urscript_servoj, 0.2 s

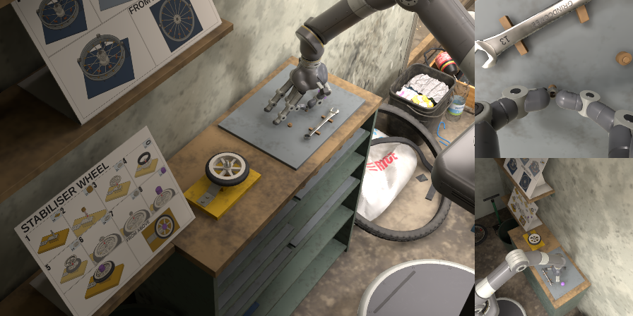R joints -5 49 -1 92 -11 46 -75, 655 44 28, 0 0 -100, 40 92 0, 6, tips 0 -17 158, 30 115 166, 0 12 160, -30 118 162. Torso joints 832. Camera -287 1280 1424, 49 -48 -73, -70 -71 0
servoj([-0.0863, 0.8482, -0.0168, 1.6066, -0.1893, 0.7980, -1.3073])
rq_move(246)
set_thumb([0.000, -0.017, 0.158])
set_index([0.030, 0.115, 0.166])
set_middle([0.000, 0.012, 0.160])
set_ring([-0.030, 0.118, 0.162])
set_torso([0.832])

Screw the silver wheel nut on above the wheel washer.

servoj([-0.0870, 0.7963, -0.0160, 1.6129, -0.2070, 0.8507, -1.3236])
rq_move(255)
set_thumb([0.000, -0.012, 0.155])
set_index([0.030, 0.110, 0.169])
set_middle([0.000, 0.005, 0.156])
set_ring([-0.030, 0.110, 0.168])
